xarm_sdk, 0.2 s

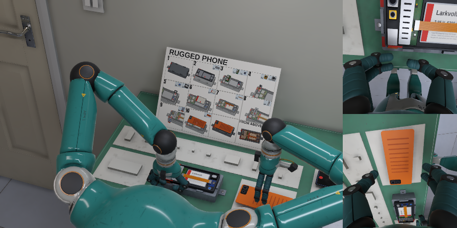R 407 -242 77, -1 0 -100, -100 6 1, 95, tips 0 -57 146, 12 55 147, -12 55 146. L 341 56 33, 14 2 -99, 1 -100 -2, 25, tips 0 22 129, 12 -20 130, -12 -20 131. Base. Camera -754 -376 1331, 72 27 -64, 34 -94 -2
right.set_servo_cartesian([407.5, -241.9, 76.9, 179.7, 0.2, -93.4])
right.set_gripper_position(641)
right.move_thumb(0.0, -56.9, 145.6)
right.move_index(11.5, 55.3, 146.6)
right.move_middle(-11.5, 55.1, 146.4)
left.set_servo_cartesian([340.7, 56.3, 33.3, -179.1, -7.9, 0.3])
left.set_gripper_position(169)
left.move_thumb(0.0, 21.8, 129.0)
left.move_index(11.5, -20.4, 130.4)
left.move_middle(-11.5, -20.3, 130.8)
base.move(0.0, 0.0, 0.0)

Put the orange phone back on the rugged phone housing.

right.set_servo_cartesian([407.4, -241.8, 77.0, 179.7, 0.2, -93.4])
right.set_gripper_position(643)
right.move_thumb(0.0, -56.4, 145.3)
right.move_index(11.5, 55.5, 146.4)
right.move_middle(-11.5, 55.5, 146.3)
left.set_servo_cartesian([336.7, 67.7, 45.5, -179.1, -7.8, 0.4])
left.move_thumb(0.0, 21.7, 129.0)
left.move_index(11.5, -20.5, 130.5)
left.move_middle(-11.5, -19.7, 130.7)
base.move(-0.2, 0.1, 0.0)
